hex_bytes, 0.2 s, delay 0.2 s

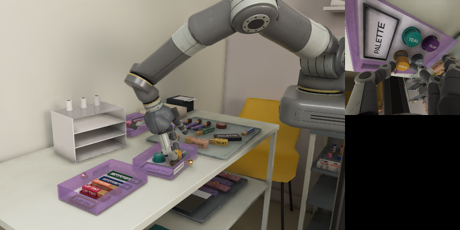R 13 403 1014, 38 91 19, 9 -24 97, 34, tips 0 -29 176, 30 106 170, 0 28 178, -30 107 170. Base. Camera 460, 0 26 96, 100 -1 0

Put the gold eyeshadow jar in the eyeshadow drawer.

8157F382D800800800C978007D180E8008008008008458108008017F2800800800
